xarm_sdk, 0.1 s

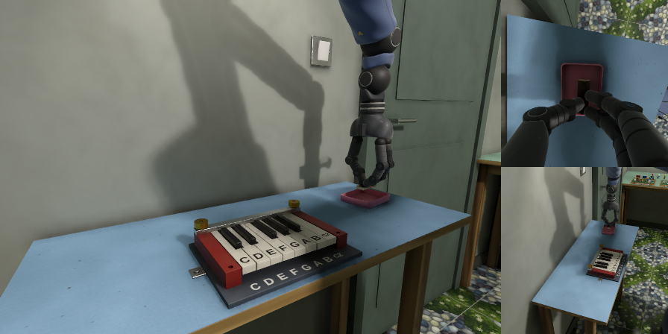R 68 -791 871, -1 -1 -100, -27 96 0, 0, tips 0 -12 176, 15 10 178, -15 10 178. Base. Camera 608 -241 1047, -33 -92 -20, -94 34 -1
arm.set_servo_cartesian([68.4, -790.7, 870.8, -179.8, -0.7, -164.1])
arm.set_gripper_position(0)
arm.move_thumb(0.0, -12.3, 176.1)
arm.move_index(15.2, 10.1, 178.3)
arm.move_middle(-15.2, 10.2, 178.0)
base.move(0.0, 0.0, 0.0)

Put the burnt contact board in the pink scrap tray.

arm.set_servo_cartesian([66.9, -793.4, 866.5, -179.9, -0.8, -163.1])
arm.set_gripper_position(3)
arm.move_thumb(0.0, 1.6, 169.3)
arm.move_index(15.2, -1.0, 173.3)
arm.move_middle(-15.2, -0.8, 173.1)
